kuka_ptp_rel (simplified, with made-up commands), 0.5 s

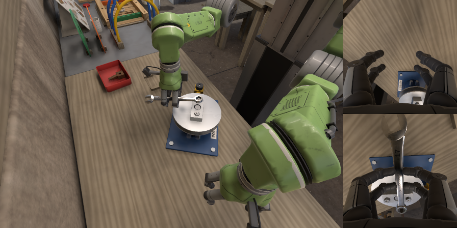R joints -23 -17 55 67 132 136 -77, 427 -35 942, -5 4 -100, -64 -76 0, 12, tips 18 -15 130, 18 12 129, -18 13 130, -18 -14 130. L joints 17 -9 51 70 123 144 -112, 473 317 975, 0 0 -100, 78 -62 0, 69, tips 18 42 146, 18 -43 147, -18 -43 146, -18 43 146. Torso joints 835. Base. Camera 635 324 1416, -29 -52 -80, -87 49 0

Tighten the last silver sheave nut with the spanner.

R: PTP_REL {A1 1.77, A2 -3.75, A3 -0.94, A4 3.53, A5 1.40, A6 -2.24, A7 0.72}
R: GRIP(0.0)
L: PTP_REL {A1 0.01, A2 0.18, A3 -0.13, A4 -0.12, A5 0.07, A6 -0.08, A7 0.05}
L: GRIP(69.5)
